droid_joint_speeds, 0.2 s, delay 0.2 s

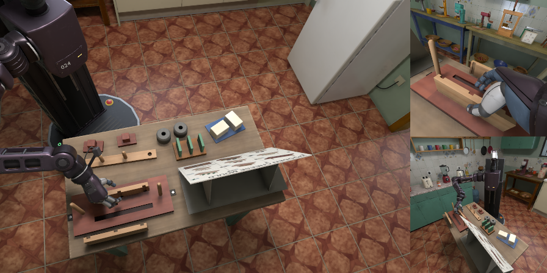R joints 84 67 -98 114 -139 52 -73, 541 -238 76, 25 40 -88, 85 -52 1, 40, tips 12 13 104, 19 66 105, 5 66 105, -8 34 56, -17 33 50. Torso joints 508. Base. Camera 850 -314 986, -20 42 -88, 79 60 11

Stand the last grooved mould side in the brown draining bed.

[0.12, -0.29, -0.17, -0.91, 0.31, -0.28, -0.32, 0.51, 0.000, 0.000, 0.000, 0.000, 0.000, 0.000, 0.000, 0.000, 0.000, 0.000, 0.000, 0.000, 0.000, 0.000, 0.000, 0.002, 0.000, 0.000, 0.00]
